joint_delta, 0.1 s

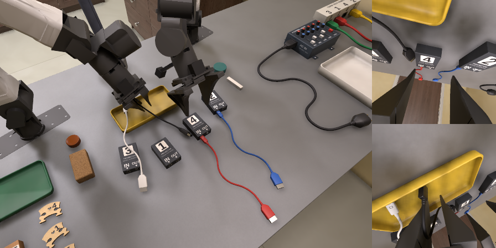R joints 64 -8 140 18 113 72, 222 -30 22, 55 23 -80, 14 92 36, 21. L joints 50 4 122 21 117 35, 342 52 56, 66 -8 -74, 12 99 0, 63. Camera 617 -242 535, -43 40 -81, 69 73 0

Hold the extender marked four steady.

R501489491540501500502 L515524469513505510499
